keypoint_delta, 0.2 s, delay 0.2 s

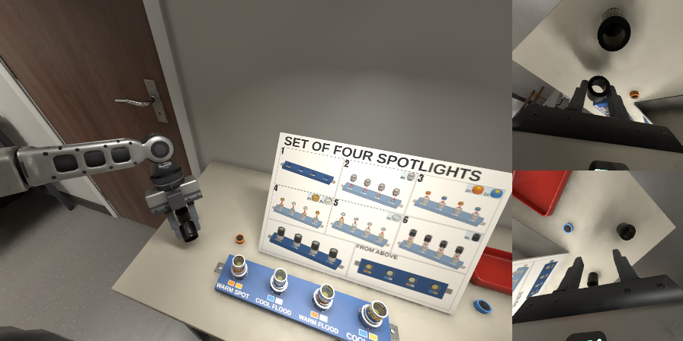R 462 395 46, 0 100 0, 52 0 -85, 54. L -169 447 281, 20 91 -36, 88 0 48, 35. Base. Camera 507, 0 67 74, 100 0 0

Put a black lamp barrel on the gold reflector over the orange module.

R500500500 L525485481459518543471518564 B500500500
